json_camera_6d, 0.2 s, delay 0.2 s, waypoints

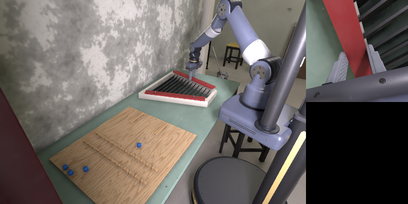R 294 -183 1318, 3 85 53, -81 33 -49, 37. Base. Camera 615, -3 -85 -53
{"arm": {"position": [0.294, -0.183, 1.318], "rotation": [0.590, 0.410, -0.695, -0.807, 0.332, -0.489], "gripper": 0.037}, "base": [0.000, 0.000, 0.000]}

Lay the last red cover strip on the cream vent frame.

{"arm": {"position": [0.294, -0.177, 1.323], "rotation": [0.598, 0.410, -0.688, -0.801, 0.331, -0.499], "gripper": 0.000}, "base": [0.000, 0.000, 0.000]}
